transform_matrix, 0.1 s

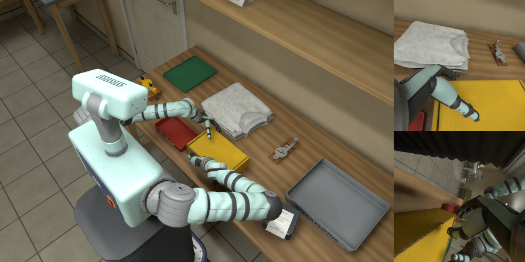R 344 24 109, 61 50 -61, -62 78 2, 34, tips 13 17 104, 17 63 105, 3 65 105. L 490 76 102, -12 -77 -62, -88 -21 43, 81, tips 12 10 103, 18 -88 105, 3 -89 105. Base. Camera -132 -576 1269, 38 49 -78, 75 -66 -4
right matrix: -0.489 -0.622 0.611 0.344 -0.372 0.783 0.499 0.024 -0.789 0.016 -0.614 0.109; gripper: 0.034; thumb: 0.013 0.017 0.104; index: 0.017 0.063 0.105; middle: 0.003 0.065 0.105
left matrix: 0.463 -0.878 -0.119 0.490 -0.600 -0.211 -0.772 0.076 0.652 0.429 -0.625 0.102; gripper: 0.081; thumb: 0.012 0.010 0.103; index: 0.018 -0.088 0.105; middle: 0.003 -0.089 0.105
base: 0.000 0.000 0.000

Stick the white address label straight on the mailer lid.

right matrix: -0.511 -0.614 0.601 0.332 -0.351 0.788 0.507 0.012 -0.785 0.048 -0.618 0.131; gripper: 0.026; thumb: 0.012 0.016 0.104; index: 0.017 0.063 0.106; middle: 0.003 0.064 0.105
left matrix: 0.463 -0.878 -0.120 0.493 -0.599 -0.211 -0.772 0.081 0.653 0.429 -0.624 0.114; thumb: 0.013 0.010 0.103; index: 0.018 -0.089 0.105
